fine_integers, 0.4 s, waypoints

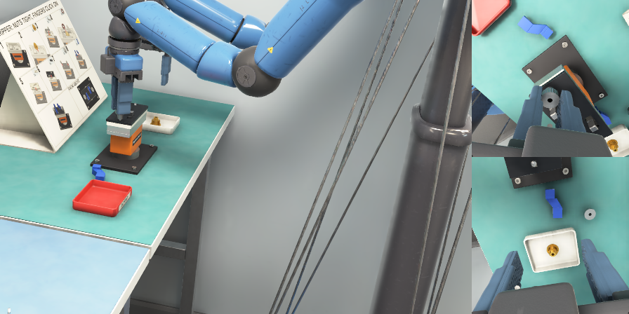R 558 -150 1014, 0 0 -100, 100 -1 0, 70. L 559 54 1004, 0 0 -100, 66 -75 0, 20. Base. Camera 120 1462 1541, 11 -91 -39, -98 -17 12
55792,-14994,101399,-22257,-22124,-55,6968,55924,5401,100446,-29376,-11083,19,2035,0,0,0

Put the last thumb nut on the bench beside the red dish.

55810,-14989,101390,-22256,-22122,-54,6968,55956,5394,100466,-20957,-23384,40,34,-1,-5,-4
